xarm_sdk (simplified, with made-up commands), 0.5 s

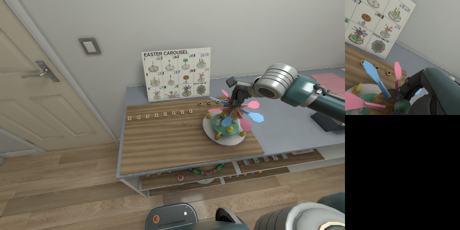R 469 -346 212, 1 -1 -100, 95 -30 1, 15, tips 15 32 124, 24 59 125, 5 66 124, -10 43 56, -22 42 50. Base. Camera 124 -14 619, 61 -9 -78, -15 -99 0
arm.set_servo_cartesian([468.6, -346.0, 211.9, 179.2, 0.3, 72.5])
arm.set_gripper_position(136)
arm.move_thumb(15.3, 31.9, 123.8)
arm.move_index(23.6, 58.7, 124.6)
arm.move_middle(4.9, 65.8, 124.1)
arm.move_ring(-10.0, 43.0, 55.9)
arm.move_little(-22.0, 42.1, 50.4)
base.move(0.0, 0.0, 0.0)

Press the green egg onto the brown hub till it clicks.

arm.set_servo_cartesian([468.4, -347.1, 202.3, 180.1, 0.4, 72.4])
arm.set_gripper_position(1)
arm.move_thumb(16.7, 49.0, 117.9)
arm.move_index(22.6, 51.7, 122.6)
arm.move_middle(6.0, 55.3, 121.3)
arm.move_ring(-10.2, 42.4, 55.8)
arm.move_little(-21.4, 41.7, 50.7)
base.move(-0.1, 0.1, 0.0)
